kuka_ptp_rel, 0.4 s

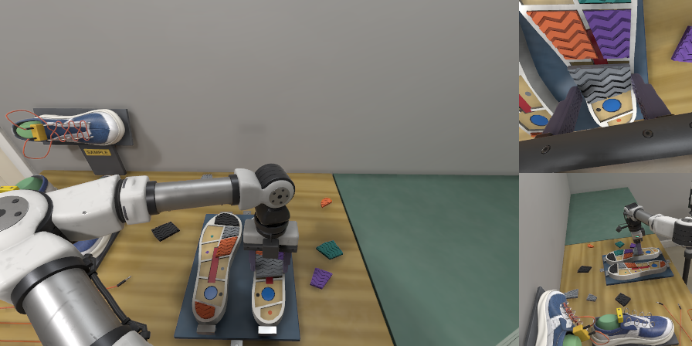R joints -35 101 87 134 73 87 -71, 505 -173 864, -11 6 -99, -45 -89 0, 63. Torso joints 563. Base. Camera 249 -35 1367, 72 -32 -62, -40 -91 0

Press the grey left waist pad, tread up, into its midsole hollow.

PTP_REL {A1 0.01, A2 -0.48, A3 0.86, A4 0.03, A5 0.84, A6 -0.50, A7 0.53}
GRIP(53.4)
